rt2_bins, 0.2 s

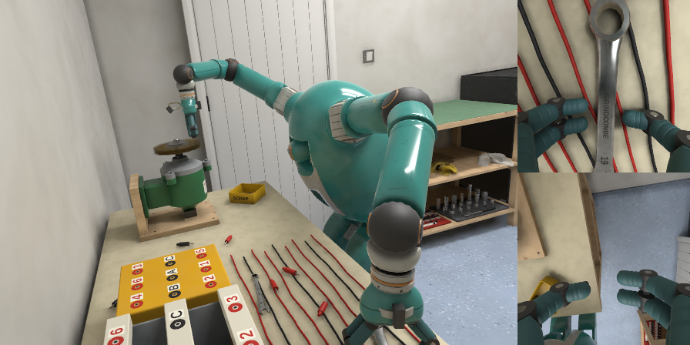R 469 -270 1016, 0 -1 -100, -9 -100 1, 27, tips 0 -23 130, 12 22 131, -12 22 131. L 336 758 800, 6 1 -100, -94 34 -6, 35, tips 0 28 129, 12 -24 130, -12 -24 130. Base. Camera 613 1166 1282, -25 -92 -29, -95 29 -12

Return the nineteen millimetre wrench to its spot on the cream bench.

0 128 128 128 128 128 128 199 128 128 128 128 128 128 128 128 128 129 129 141 128 128 128 178 128 127 128 128 128 128 128 128 128 128 128 128
